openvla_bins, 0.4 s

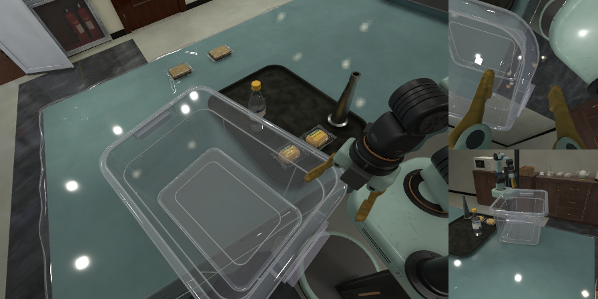R 224 89 445, -8 63 77, 70 59 -40, 99. Camera 756, -14 -57 -81

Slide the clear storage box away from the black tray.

127 142 141 127 129 130 58
